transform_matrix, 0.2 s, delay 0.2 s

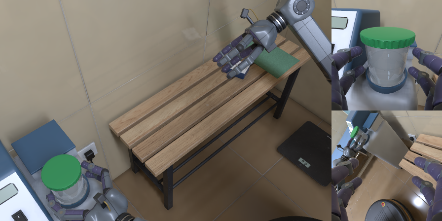R 615 -101 836, 22 81 -54, 58 -55 -60, 110, tips 22 -64 176, 22 64 176, -22 64 176, -22 -64 176. L 632 447 727, 97 20 -14, 21 -98 0, 98, tips 22 60 176, 22 -58 176, -22 -58 176, -22 58 176. Camera 162 512 1528, 49 -41 -77, -65 -76 -1
right matrix: 0.782 0.581 0.224 0.615 0.179 -0.555 0.813 -0.101 0.596 -0.596 -0.538 0.836; gripper: 0.110; thumb: 0.022 -0.064 0.176; index: 0.022 0.064 0.176; middle: -0.022 0.064 0.176; ring: -0.022 -0.064 0.176
left matrix: 0.132 0.206 0.970 0.632 0.028 -0.979 0.204 0.447 0.991 0.000 -0.135 0.727; gripper: 0.098; thumb: 0.022 0.060 0.176; index: 0.022 -0.058 0.176; middle: -0.022 -0.058 0.176; ring: -0.022 0.058 0.176

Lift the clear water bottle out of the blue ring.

right matrix: 0.782 0.581 0.223 0.615 0.179 -0.554 0.813 -0.101 0.596 -0.596 -0.538 0.836; thumb: 0.022 -0.065 0.176; index: 0.022 0.065 0.176; middle: -0.022 0.065 0.176; ring: -0.022 -0.065 0.176
left matrix: 0.133 0.205 0.970 0.651 0.027 -0.979 0.203 0.451 0.991 0.000 -0.136 0.724; gripper: 0.086; thumb: 0.022 0.054 0.176; index: 0.022 -0.050 0.176; middle: -0.022 -0.050 0.176; ring: -0.022 0.050 0.176
